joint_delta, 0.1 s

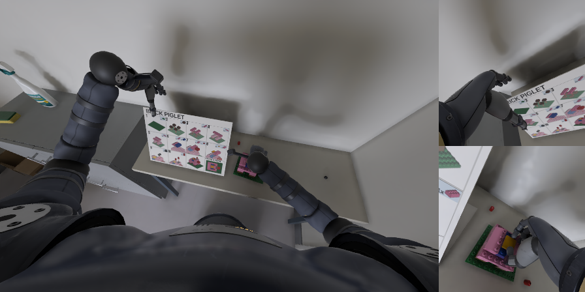R joints 12 24 -48 111 -9 -85 67, 448 -120 855, 1 0 -100, 96 -28 0, 12, tips 17 27 107, 18 65 108, 6 43 74, -10 40 65, -21 39 59. L joints 35 42 -17 117 40 -98 31, 535 282 1110, 0 0 -100, -100 0 0, 96, tips 15 12 123, 21 -106 124, 4 -106 125, -13 -107 122, -28 -104 102. Torso joints 812. Base. Camera 118 6 1508, 52 5 -85, 9 -100 0

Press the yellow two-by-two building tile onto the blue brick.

R502499501499505497497494t500502499i500496499m500500501r500500501l500500500 B500500500
